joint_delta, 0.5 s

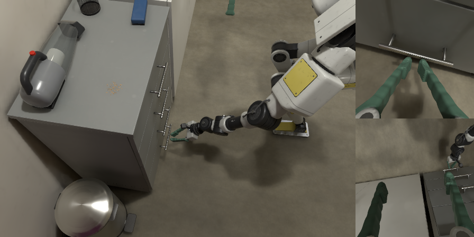R joints 168 1 -92 98 -84 33 -171, 521 19 825, -2 0 -100, 0 100 0, 124. L joints 73 23 -83 41 19 -20 -97, 714 357 170, 74 8 -67, 12 -99 0, 15. Torso joints 110. Camera 567 977 1521, 9 -48 -87, -98 -17 -1

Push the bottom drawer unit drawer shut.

R500500500499500500499500 L509485503468489515505500
